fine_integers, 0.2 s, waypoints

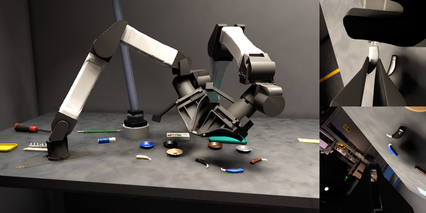R 290 32 95, 83 -17 -53, -31 66 -68, 11. L 330 44 91, -31 -62 -72, -17 78 -60, 13. Camera 907 -462 321, -83 52 -20, 53 85 0
29047,3189,9452,-7979,20596,-6565,1090,33050,4352,9137,731,-26215,9287,1289

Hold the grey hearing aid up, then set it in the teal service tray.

29199,3223,9460,-7935,20569,-6728,759,33051,4350,9137,842,-26194,9260,971
